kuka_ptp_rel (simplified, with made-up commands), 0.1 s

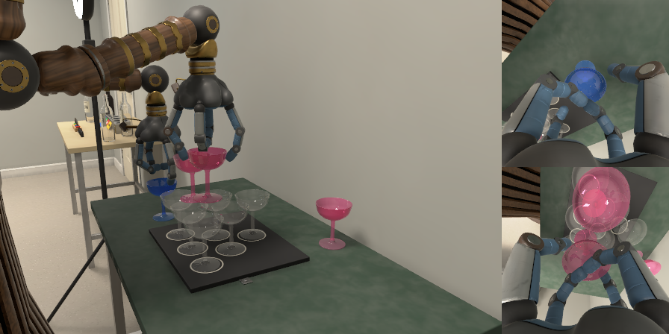R joints -5 -11 -16 118 -3 -108 50, 415 -93 269, 0 0 -100, 87 -50 0, 84, tips 0 -49 178, 8 0 149, 1 55 180, -8 0 148. L joints -28 -20 18 107 6 -88 -71, 392 233 142, 0 0 -100, -13 99 0, 116, tips 0 68 179, 8 0 148, 0 -68 179, -8 0 149. Torso joints 694. Base. Camera 78 -973 486, 44 86 -26, 89 -46 -1

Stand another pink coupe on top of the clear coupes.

R: PTP_REL {A1 0.07, A2 -0.31, A3 0.13, A4 -0.24, A5 0.08, A6 0.83, A7 -0.16}
R: GRIP(69.4)
L: GRIP(115.8)
